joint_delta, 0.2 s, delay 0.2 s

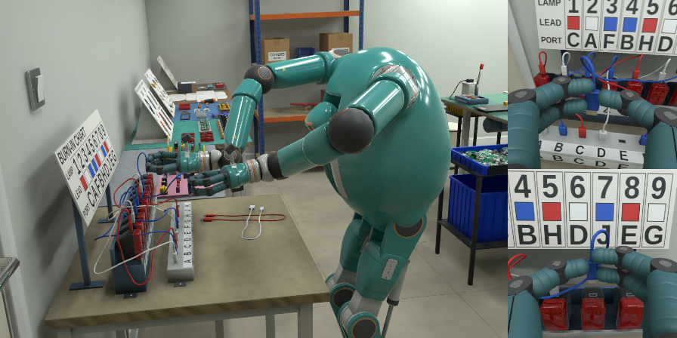R joints 108 -1 -127 61 21 -74 -136, 673 90 195, 100 -3 2, -3 -100 6, 4, tips 0 -12 130, 12 7 131, -12 11 132. L joints 66 72 -87 124 -22 -77 -158, 556 279 187, 99 10 -11, 10 -99 -3, 7, tips 0 14 130, 12 -7 132, -12 -13 131. Torso joints 480. Base. Camera 535 1513 587, -11 -95 -29, -99 13 -4

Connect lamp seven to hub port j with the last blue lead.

R442486519404456546476496t500514491i500490494m500486492 L501501501501499499500493t500489493i500510494m500510495 B500500500
